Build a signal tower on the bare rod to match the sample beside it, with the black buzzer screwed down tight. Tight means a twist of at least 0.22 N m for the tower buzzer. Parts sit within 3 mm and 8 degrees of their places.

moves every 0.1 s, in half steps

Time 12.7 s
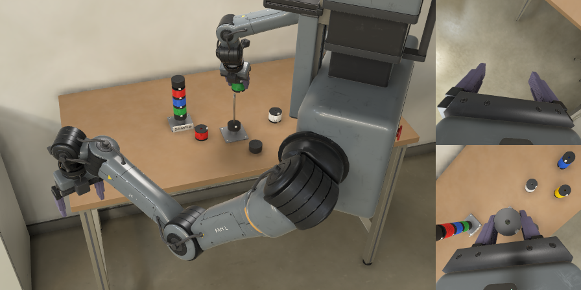C542 R516788657516588544594500466049e570692614 L411770496496600507583500556094e485738446

R478518506500516500500
R489522502500506500500
R498516501
R498506501
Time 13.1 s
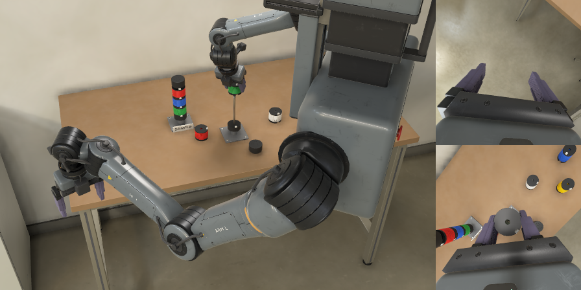C542 R514792658518588543592500461049e563695613 L411770496496600507583500556094e485738446

hold
hold
hold
R501502497
R499504498501502502500
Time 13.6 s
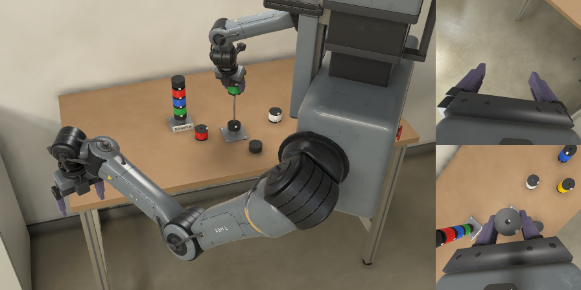C542 R514792657518588543592500461049e563695613 L411770496496600507583500556094e485738446

R499506498
R500508500
R500510500
R500510500
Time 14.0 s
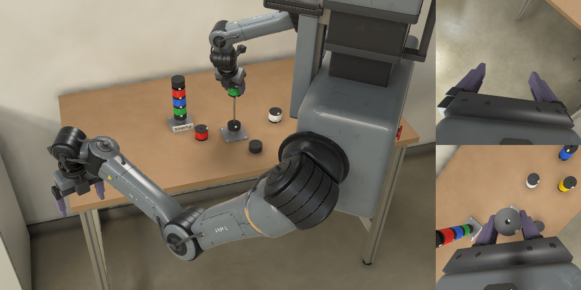C542 R514794657518588543592501460049e563696612 L411770496496600507583500556094e485738446

R500510500
R500508500
R500504500
hold
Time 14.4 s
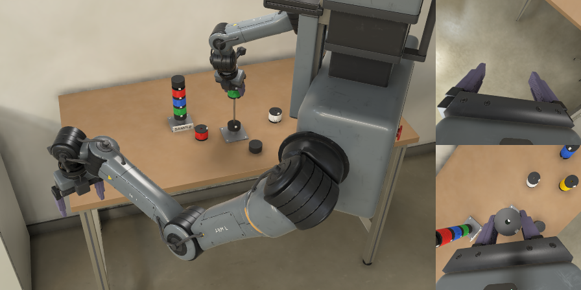C542 R513796657518588543592501461049e562697612 L411770496496600507583500556094e485738446

hold
R500512500
R500528500
R499546498
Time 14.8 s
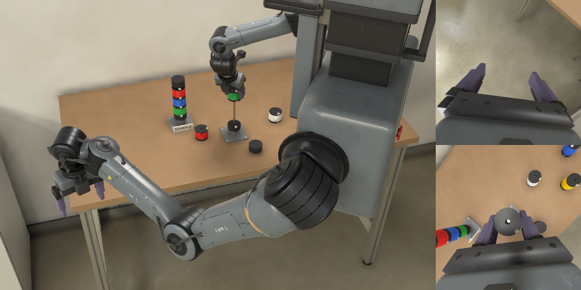C542 R513800657518588543592501460049e561698611 L411770496496600507583500556094e485738446

R499558498
R500566500
R500570500
R499570498
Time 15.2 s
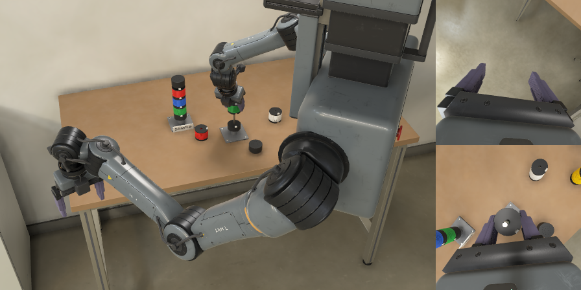C542 R513815657518588543592500460049e556706607 L411770496496600507583500556094e485738446

R499566498
R500554500
R500542500
R500528500
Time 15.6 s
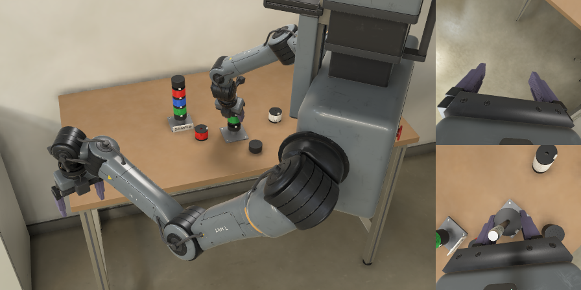C542 R513826657518588543592501460049e550714601 L411770496496600507583500556094e485738446

R499518498
R499512498
R500512500500500500530
hold
